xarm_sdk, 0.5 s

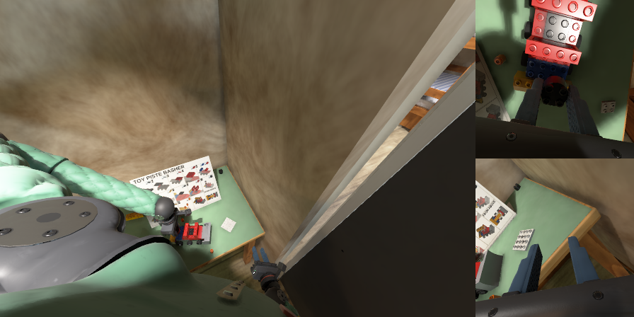R 367 43 75, 74 55 -39, 37 -81 -45, 35. L 269 438 116, -4 -1 -100, -88 -47 4, 30. Base. Head 25 45. Camera 125 39 916, 64 30 -71, 42 -91 0
right.set_servo_cartesian([367.1, 42.7, 74.9, -130.7, -53.5, -18.8])
right.set_gripper_position(267)
left.set_servo_cartesian([269.1, 437.8, 116.1, 177.7, 0.5, -61.9])
left.set_gripper_position(233)
base.move(0.0, 0.0, 0.0)
head.move(25.0, 45.0)

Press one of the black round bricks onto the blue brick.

right.set_servo_cartesian([367.9, 42.7, 74.5, -130.8, -53.4, -18.8])
left.set_servo_cartesian([279.9, 440.0, 95.8, 179.8, 0.5, -62.0])
left.set_gripper_position(2)
base.move(-0.1, 0.1, 0.1)
head.move(24.9, 45.0)
